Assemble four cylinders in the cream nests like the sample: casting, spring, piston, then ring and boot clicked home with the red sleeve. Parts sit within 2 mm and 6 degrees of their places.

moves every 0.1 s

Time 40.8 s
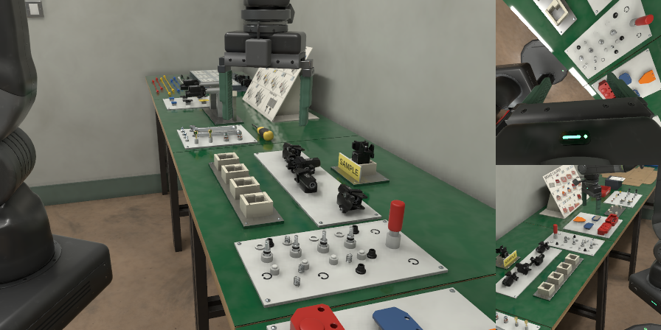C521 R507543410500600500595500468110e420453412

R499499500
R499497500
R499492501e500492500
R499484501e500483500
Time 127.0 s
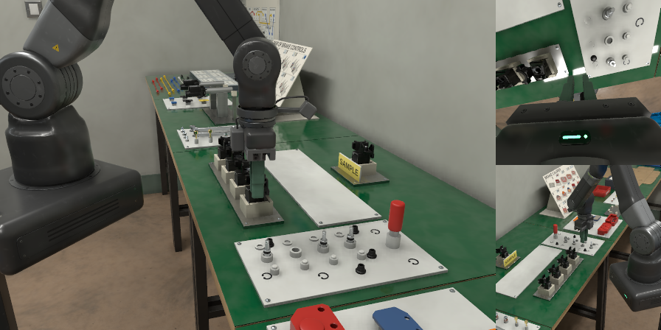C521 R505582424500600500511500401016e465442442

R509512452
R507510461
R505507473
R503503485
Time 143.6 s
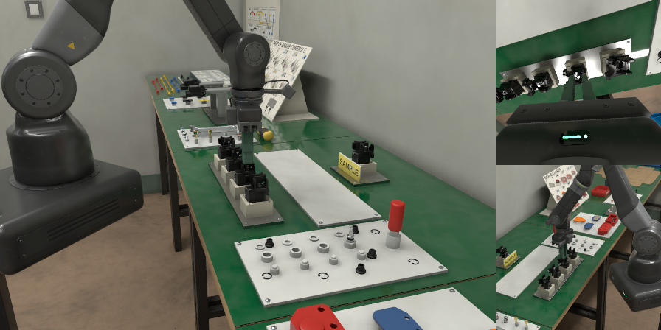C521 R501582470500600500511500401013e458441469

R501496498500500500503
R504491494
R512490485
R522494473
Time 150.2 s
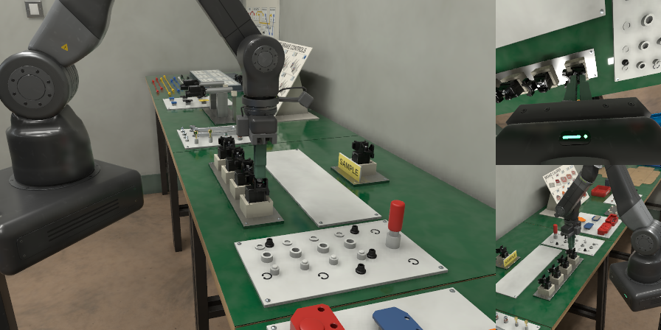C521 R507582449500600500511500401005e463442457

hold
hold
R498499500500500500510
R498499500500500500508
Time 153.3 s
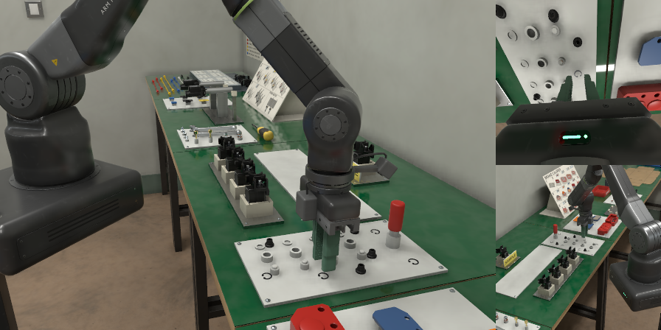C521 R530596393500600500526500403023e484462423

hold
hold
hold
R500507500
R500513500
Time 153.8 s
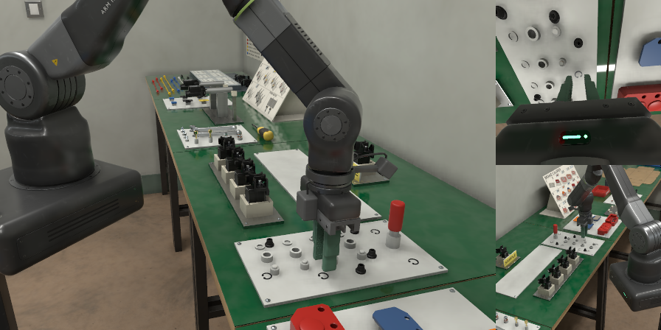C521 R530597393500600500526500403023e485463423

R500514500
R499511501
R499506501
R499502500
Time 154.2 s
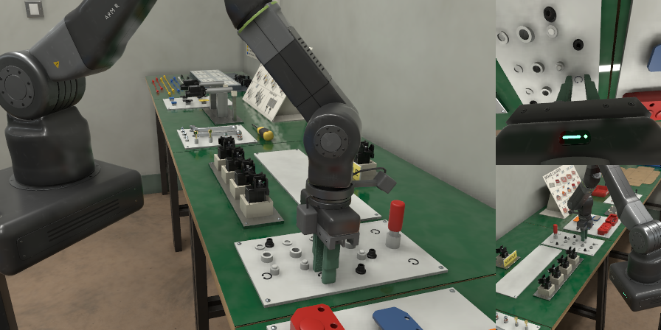C521 R530602393500600500526500403023e488466422

R500500495
R502500489
R504500483
R505500480
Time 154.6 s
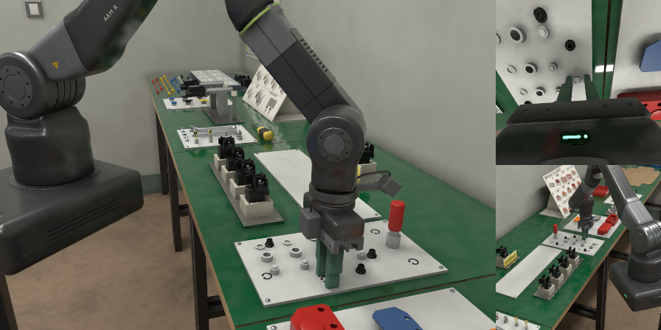C521 R532602389500600500526500403022e488468420

R505500480
R504500483
R502500490
R501500495
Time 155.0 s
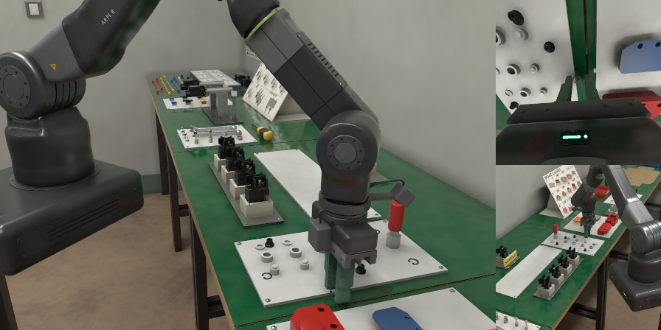C521 R533602382500600501526501403023e488470416

hold
R500500499
hold
hold
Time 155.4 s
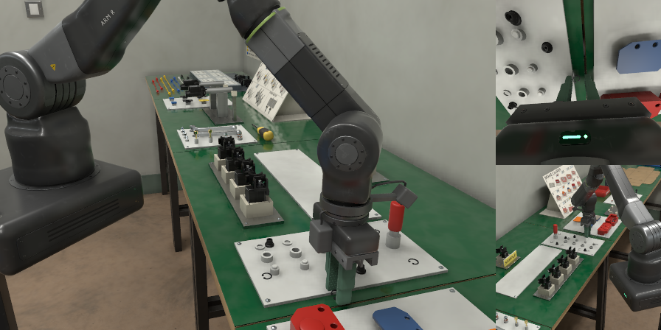C521 R534602381500600501526501403023e488470415

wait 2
R499500502
R499498503
R499492503
R499486502499503500500
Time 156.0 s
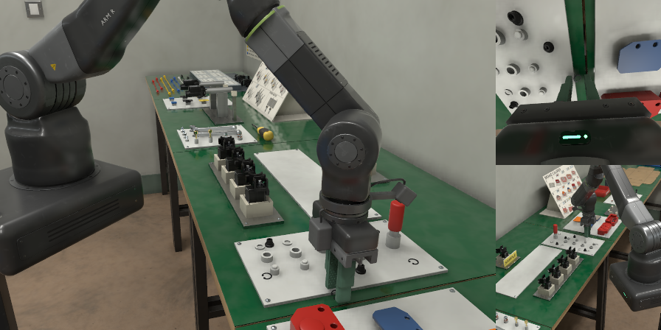C521 R534601381500600500526500403023e488469416

R499489501500521500500
R499495501500541500500
R500499500500550500500
R500500501500551500500
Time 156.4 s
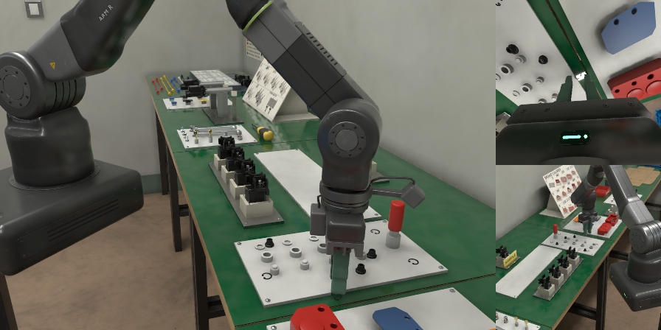C521 R533598382500600500475500403023e486467417

R499500500500552500500
R499499500500552500500
R499499501500551500500
R500500500500548500500
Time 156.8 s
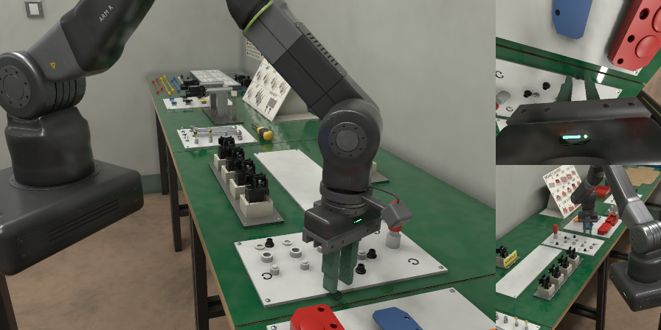C521 R533598382500600500414500449023e487467417

R500504497500530500500
R501509495
R501510497
R499509500
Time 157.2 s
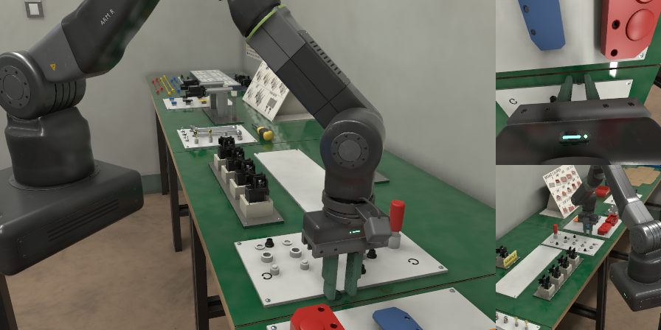C521 R534601380500600500403500474023e488470415

R498506502
R499504503
hold
R499500501
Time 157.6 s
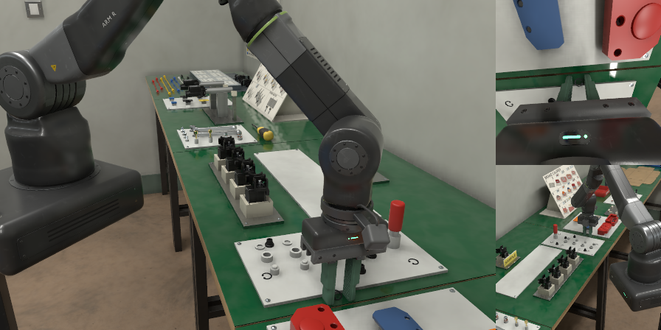C521 R534604381500600500404500474023e489471415

R499500501500500500491
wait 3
R499500500500500500496
hold
R499499500
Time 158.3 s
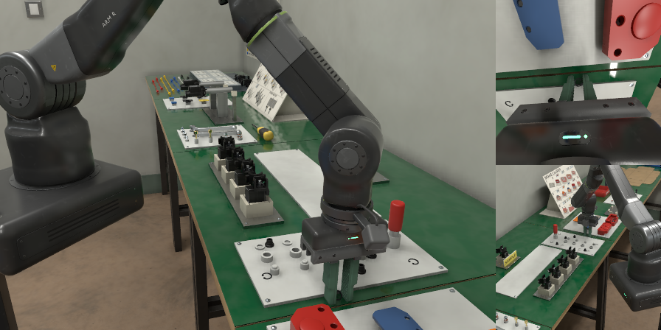C521 R534604381500600500404500474016e489471415

R499492500
R500484500
R500481500
R499484500
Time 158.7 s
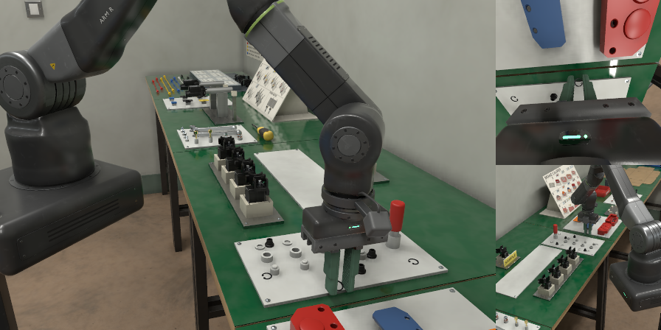C521 R534598380500600500404500474016e487468416

R499491500
hold
hold
R497497510500498500500
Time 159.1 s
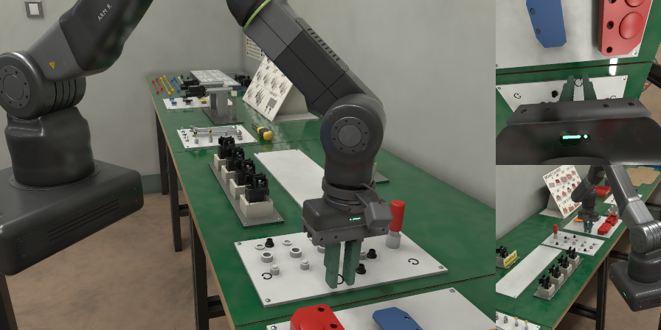C521 R534596380500600500404500474016e486467416

R493493520500494500500
R489489532500490500500
R486487541500488500500
R484486547500486501500
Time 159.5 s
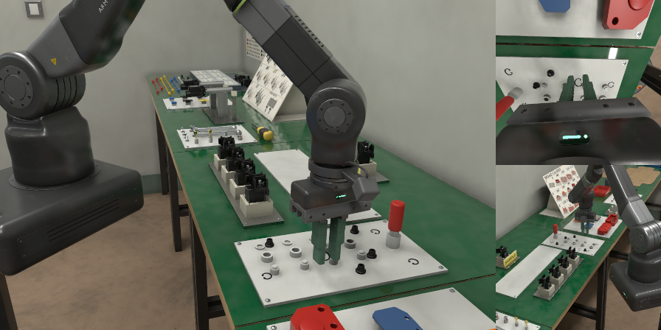C521 R530592393500600500408500461016e482460424

R483486548500486501500
R483486548500486501500
R483486548501485501500
R484486548501485501500
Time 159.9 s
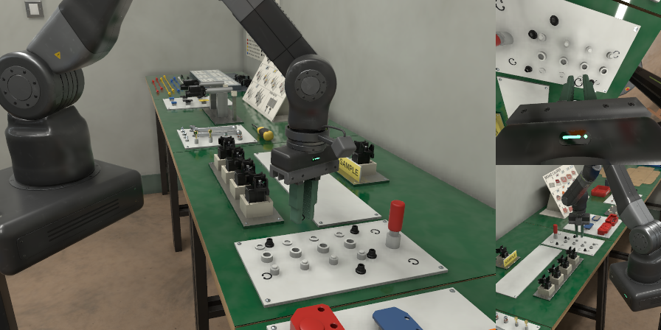C521 R523586415498600500419498441016e476451437

R483486547500486501500
R483486548500486500500
R483487548501485500500
R483490548501485501500
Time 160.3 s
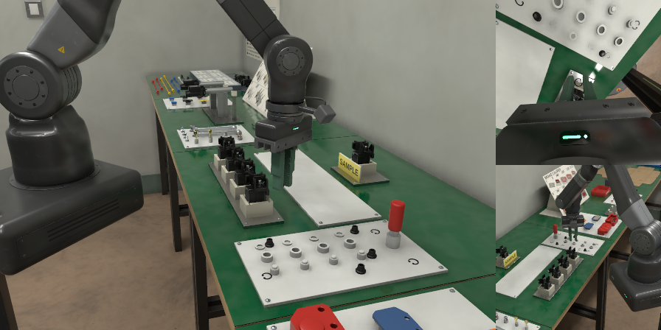C521 R516580436498600499434498425016e468444450

R483494549501485501500
R483498549501485501500
R483499549501485501500
R483499550501485501500
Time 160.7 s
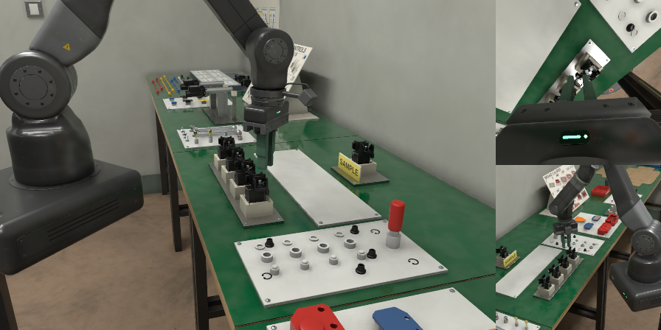C521 R509579458497600499453498412016e462442462

R482500550501485501500
R482500549501485501500
R483499549501486501500
R483499549501486500500
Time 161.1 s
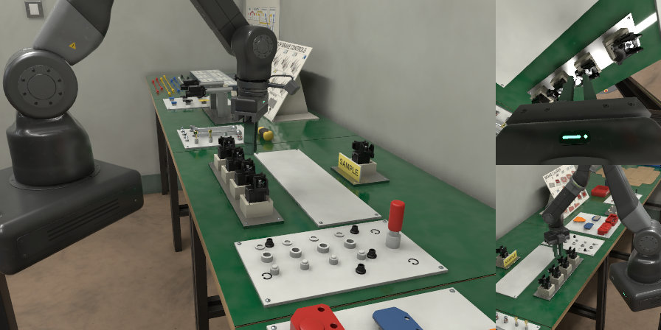C521 R502579480496600499475498403016e456441473

R483500549502485500500
R482500549502485501500
R483499549501485501500
R484499545501485501500
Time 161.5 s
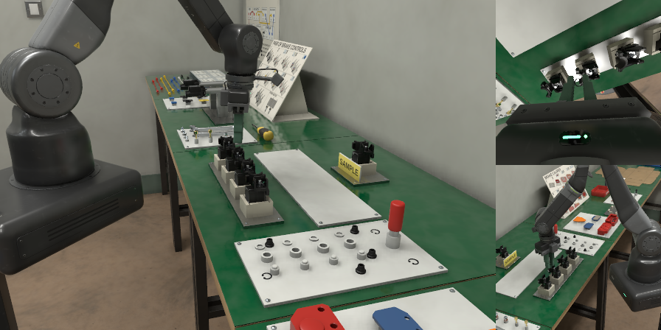C521 R495579502495600499498499400016e451442484

R486501538501487501500
R491504525501492501500
R495507512
R498506504
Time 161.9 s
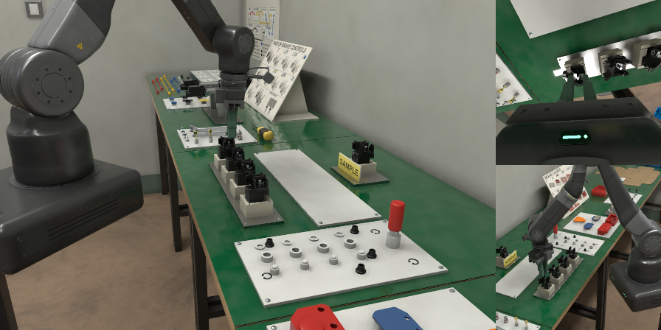C521 R491581514494600499511499401016e449445491

hold
R499501499
hold
hold
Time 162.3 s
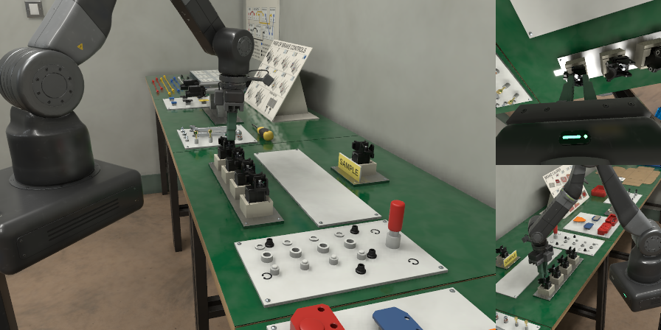C521 R490582514494600499510500401016e449445492

hold
hold
hold
R499499498
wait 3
R499499499500500500510
R499499499500500500506
hold
